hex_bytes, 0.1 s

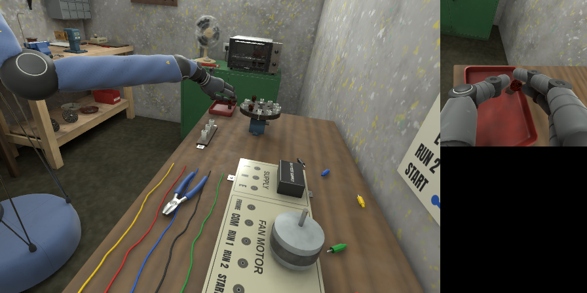R 69 354 1098, 62 58 53, 78 -39 -48, 12, tips 0 -18 176, 15 8 175, -15 26 178. Base. Camera 407, 4 49 87, 100 -8 0

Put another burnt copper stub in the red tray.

8498297C4800800800D0A80080080080080D80A8007E7800800800800
